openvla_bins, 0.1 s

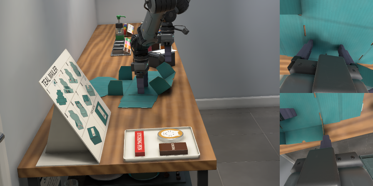R 134 -161 2055, 4 97 23, 19 -23 95, 0. L 14 -25 1936, 6 94 33, 19 -33 92, 88. Base. Camera 607, -5 -95 -32

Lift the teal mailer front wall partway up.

131 133 118 128 128 130 0 129 124 129 130 129 127 239 128 128 128
